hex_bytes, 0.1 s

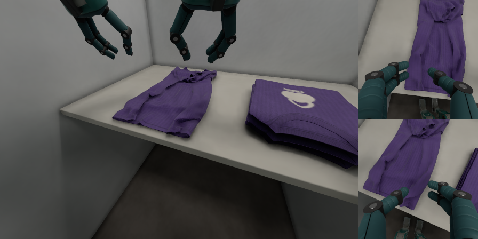R 44 47 298, -1 85 53, 100 -4 7, 36, tips 0 -27 146, 12 26 147, -12 26 147. L -166 53 380, 19 86 47, 96 -8 -26, 36, tips 0 27 146, 12 -26 147, -12 -26 147. Base. Head 10 38. Camera 247, 0 62 79, 100 0 0

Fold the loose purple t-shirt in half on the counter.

7D57D88028287D2784B5A8008008008008008008008008007C88017F682B7CA75CB378008008008007F18018007F1801800800800800800
